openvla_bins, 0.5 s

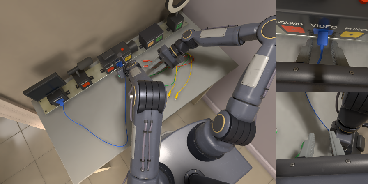R 74 -116 900, -73 54 41, -67 -51 -53, 29. L -88 -138 1022, -34 -21 91, 81 -56 18, 38. Base. Camera 954, -4 -35 -94

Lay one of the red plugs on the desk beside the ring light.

125 114 144 104 159 159 68 143 135 85 128 128 128 89 128 128 128
